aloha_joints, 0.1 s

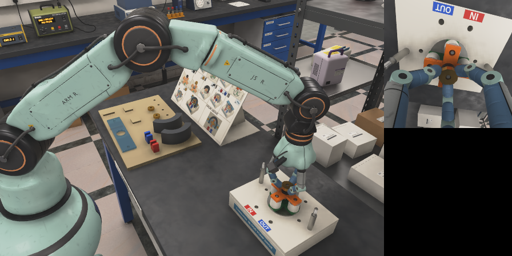R joints 46 45 70 5 61 -103, 430 -446 133, 0 -1 -100, 57 82 -1, 23, tips 0 -19 146, 16 10 146, -17 10 146. Torso joints 302. Base. Camera -112 -650 691, 58 58 -58, 70 -72 -3
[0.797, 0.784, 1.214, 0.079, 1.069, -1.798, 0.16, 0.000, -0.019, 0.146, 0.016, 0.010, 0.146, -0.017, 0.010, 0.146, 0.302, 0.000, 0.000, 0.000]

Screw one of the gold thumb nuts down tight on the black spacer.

[0.796, 0.780, 1.218, 0.078, 1.071, -1.317, 0.06, 0.000, -0.007, 0.140, 0.000, 0.000, 0.137, -0.001, 0.002, 0.138, 0.302, 0.000, 0.000, 0.000]
